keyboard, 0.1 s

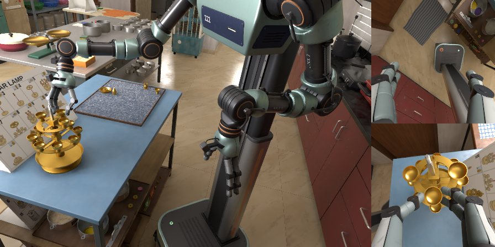R -424 530 820, -2 87 -50, -97 11 24, 30, tips 0 -25 146, 12 23 147, -12 21 147. L 152 510 528, 0 100 0, -43 0 90, 126, tips 0 75 145, 12 -74 147, -12 -74 147. Base. Camera 1526, 6 55 83, 99 -10 0

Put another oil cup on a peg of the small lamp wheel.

R> r7 w1 z6 thumb 0 -2 0 index 0 2 0 middle 0 2 0
